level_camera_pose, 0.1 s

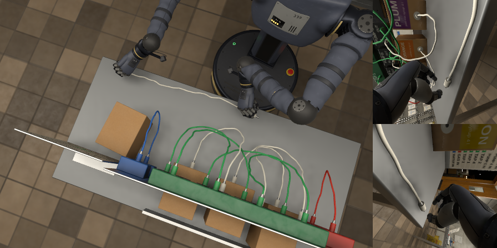R -327 1298 478, -70 67 25, -34 0 -94, 14, tips 16 26 124, 15 67 125, 7 43 74, -10 40 66, -22 39 59. L 268 1298 268, 62 67 -41, 55 0 83, 14, tips 15 -26 124, 15 -67 125, 6 -43 74, -10 -40 66, -21 -39 60. Base. Camera 1345, -2 99 16, 100 2 0
R418825370430567525466500406014t500500500i500500500m500500500r500500500l500500500 L567824317562567459555500583014t500500500i500500500m500500500r500500500l500500500 B500500500

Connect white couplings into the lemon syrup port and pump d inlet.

R418831370431567525465500406014t501500500i500501500 L567830317563567462552500586014t501500500i500501500r500500499
